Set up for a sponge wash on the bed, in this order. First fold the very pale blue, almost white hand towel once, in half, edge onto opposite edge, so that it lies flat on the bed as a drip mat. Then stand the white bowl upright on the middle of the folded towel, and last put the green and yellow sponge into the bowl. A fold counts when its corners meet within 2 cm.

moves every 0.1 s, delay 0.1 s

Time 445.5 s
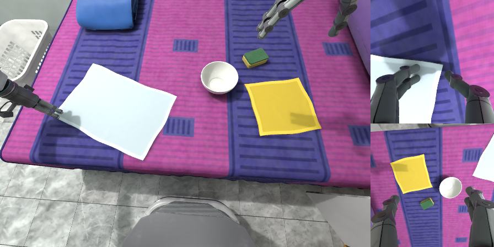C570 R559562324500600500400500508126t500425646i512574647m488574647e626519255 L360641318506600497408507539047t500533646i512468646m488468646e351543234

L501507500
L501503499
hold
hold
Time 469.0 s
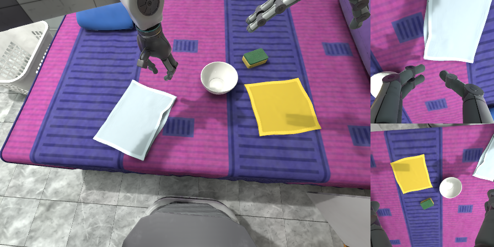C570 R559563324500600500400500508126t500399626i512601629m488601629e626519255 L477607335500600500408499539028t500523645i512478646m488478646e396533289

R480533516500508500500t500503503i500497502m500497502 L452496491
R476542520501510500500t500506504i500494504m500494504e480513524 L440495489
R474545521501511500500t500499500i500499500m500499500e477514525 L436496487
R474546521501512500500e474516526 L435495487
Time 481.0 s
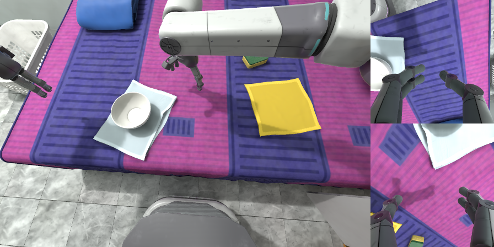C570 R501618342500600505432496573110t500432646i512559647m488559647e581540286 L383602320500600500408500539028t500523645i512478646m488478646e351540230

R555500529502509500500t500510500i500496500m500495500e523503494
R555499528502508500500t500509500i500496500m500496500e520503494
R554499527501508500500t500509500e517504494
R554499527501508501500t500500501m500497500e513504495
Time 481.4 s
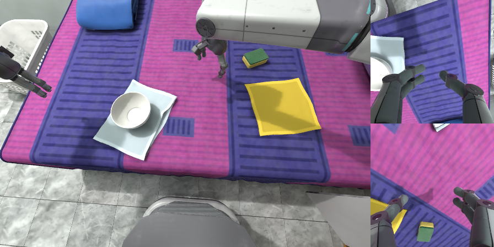C570 R524619354500600506442495581089t500444646i512550647m488550647e592540283 L382601319500600500408500539028t500523645i512478646m488478646e351540230

R556500529502509501500t500508501i500490500m500490500e512505495
R555500528502509500500t500502500i500499500m500499500e507506497
R555501527501508500500t500507499i500496500m500497500e503508499
R554500528502508501500t500501499i500504500m500505500e500507500
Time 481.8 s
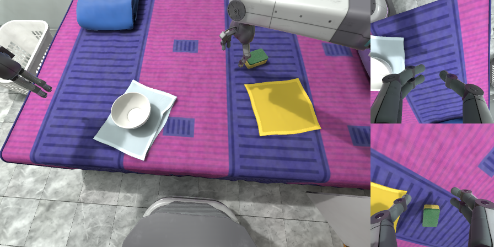C570 R547620365500600508452493588076t500450647i512544647m488543647e598541280 L382602319500600500408500539028t500523645i512478646m488478646e351540230

R552502527502508501500e495509502
R548510524502507500500e488513504
R541519520501506500500e483518506
R526523511501504500500e482519506
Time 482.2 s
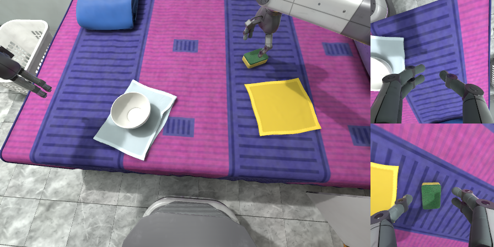C570 R569622377500600510463491592079t500451646i512547647m488547647e598544280 L382602319500600500408500539028t500523645i512478646m488478646e350540230

R512523504e484518505
R503511500
hold
hold
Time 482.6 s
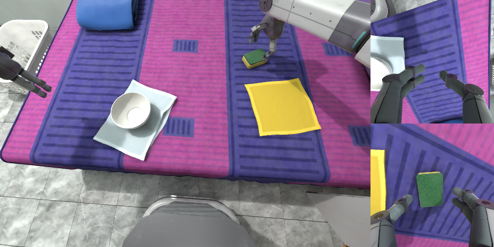C570 R576631380500599510466491593079t500451646i512547647m488548647e595549281 L382602319500600500408500539028t500523645i512478646m488478646e350540230

R501507500
R502515500
R502519499
R501517499
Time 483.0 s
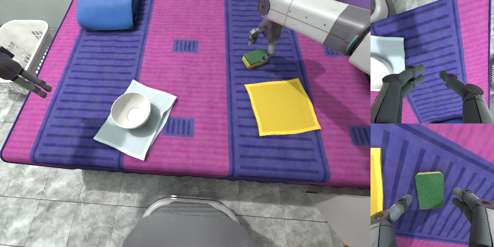C570 R577634381501599510466490593079t500451646i512547647m488548647e593552281 L382602319500600500408500539028t500523645i512478646m488478646e351540230

R500516499
R500515498
R501508497
hold
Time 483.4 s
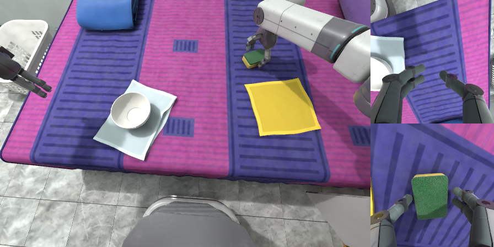C570 R577642381500599510466490593079t500451646i512547647m488548647e589556282 L382602319500600500408500539028t500523645i512478646m488478646e350540230

hold
R500498498
hold
hold
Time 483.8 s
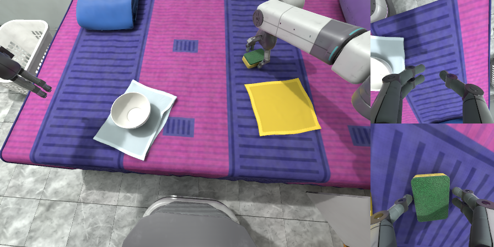C570 R577643381501599511466490593079t500451646i512547647m488548647e589557282 L382602319500600500408500539028t500523645i512478646m488478646e350540230

hold
hold
R500497497
hold
hold
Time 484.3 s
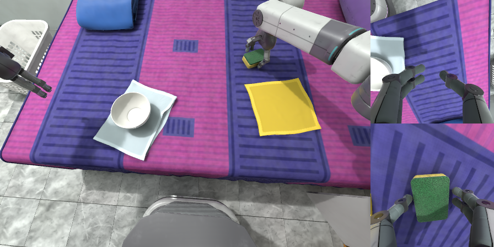C570 R577643381501599511466490593079t500451646i512547647m488548647e589557282 L382602319500600500408500539028t500523645i512478646m488478646e351540230

R501498497
hold
hold
Rt500506500i500495500m500494500
R500499498t500512500i500489500m500489500
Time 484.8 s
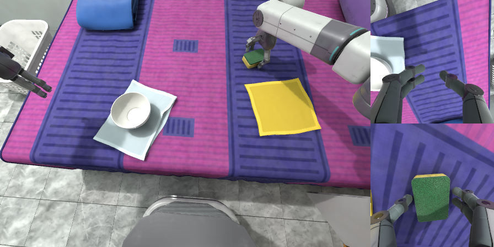C570 R577643381501599511466490593079t500451646i512547647m488548647e590556282 L382602319500600500408500539028t500523645i512478646m488478646e350540230

R500500498t500512500i500488500m500488500
R500500497t500510500i500488500m500488500
Rt500505499i500496499m500495499
R501499497t500516497i500488498m500487498
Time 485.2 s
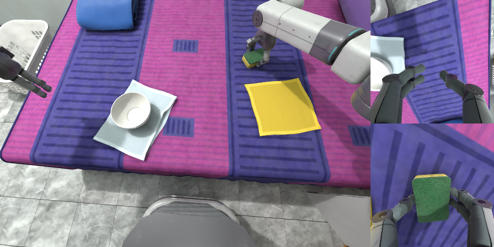C570 R577643381501599511466490593059t500462646i512538647m488538647e589557282 L382602319500600500408500539028t500523645i512478646m488478646e351540230

R501500498t500527493i500480496m500480496
Rt500528491i500477495m500478495
R500500497t500522493m500481496
R500497497t500512497i500487498m500487498
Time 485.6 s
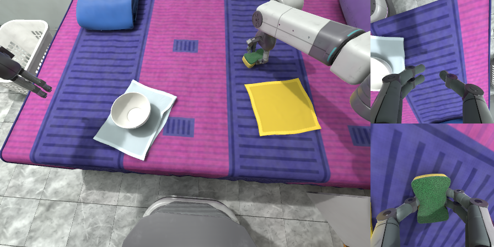C570 R577644381501599511466490593034t500476643i512527645m488527645e589557282 L382602319500600500408500539028t500523645i512478646m488478646e351540230

R498486496t500505500i500492500m500492500
R495473495t500502501i500495500m500496500e507486501
R494467495t500502500i500496500m500497500e509482500
R495470495t500503500i500497500m500497500e504486500
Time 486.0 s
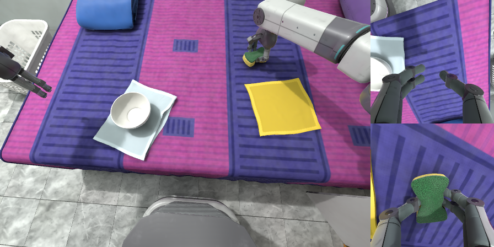C570 R576639380501599511466490593031t500476644i512525646m488524646e592553281 L382601319500600500408500539028t500523645i512478646m488478646e350540230

R497481496t500503500m500498500
R500491498500501500500t500503500i500497500
R500499498t500503499i500497499m500497499
Ri500497499m500497499
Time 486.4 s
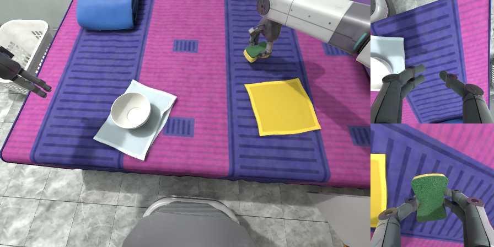C570 R574631379501599511466490594038t500472646i512527647m488526647e596549281 L382602319500600500408500539028t500523645i512478646m488478646e351540230

Rt500504499i500497499
Rm500497499
R494496494i500497499
R482493488t500505499
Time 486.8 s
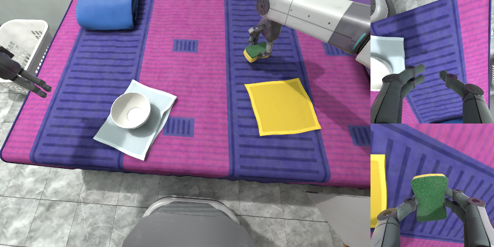C570 R574631379501599511467490594041t500470646i512528647m488528647e596549281 L382601319500600500408500539028t500523645i512478646m488478646e350540230

R468488481
R457484475499500500500
R450482472e497490502
R448482471t500505499e493489504
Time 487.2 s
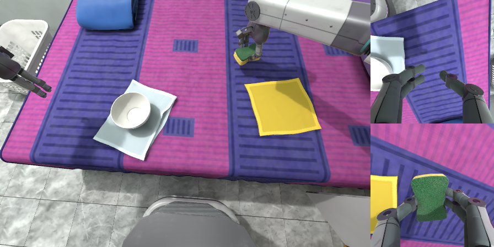C570 R559626371501599510466491594042t500469646i512529647m488528647e599546279 L382601319500600500408500539028t500523645i512478646m488478646e350540230

R447482470499500500500e489491505
R447483470e486493506
R445483470499499501500e482494508
R446486470t500505499e479496509
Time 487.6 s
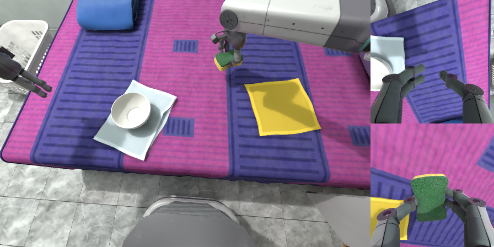C570 R536620360501600509466492594043t500469646i512529647m488528647e597541281 L382602319500600500408500539028t500523645i512478646m488478646e351540230

R445488470499500500500e475497509
R444491469498500500500e471499509
R445494469e469501509
R446497469e467502508
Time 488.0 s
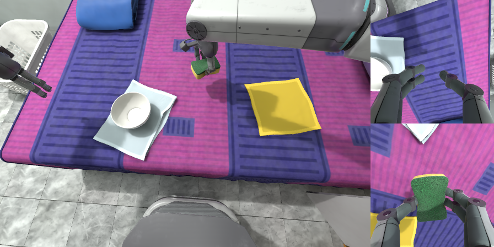C570 R513616348501600507466493594043t500469646i512529647m488528647e589538284 L382602319500600500408500539028t500523645i512478646m488478646e351540230

R445499469499500501500e464503507
R444499469e461504506
R444499469499500501500e458505505
R445499469499500500500e456506503
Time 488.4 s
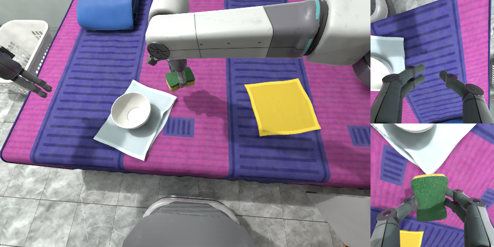C570 R489616335501600506466494594043t500469646i512529647m488528647e575538287 L382602320500600500408500539028t500523645i512478646m488478646e351540230

R445499469e454506501
R446499470e453506498
R445499469499500501500e451507495
R446499470e450507492
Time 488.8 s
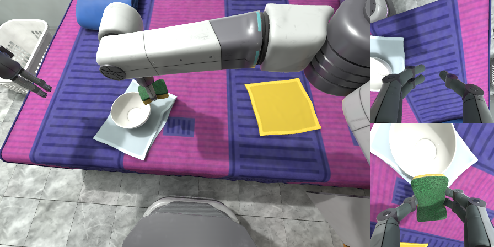C570 R465616323501600505466496594043t500469646i512529647m488528647e557539287 L383602319500600500408500539028t500523645i512478646m488478646e351540230

R455505475
R465512480
R480519488
R491524494
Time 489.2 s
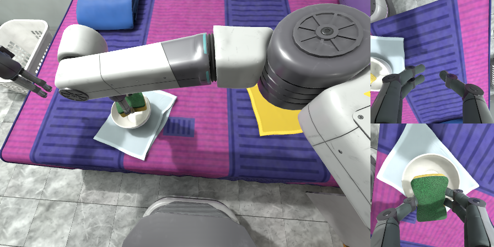C570 R447620314501600504466496594043t500469646i512529647m488528647e540543284 L383602319500600500408500539028t500523645i512478646m488478646e351540230

R498526497
R501526499e492514496
R501522500e492511496
R501517499500500500500
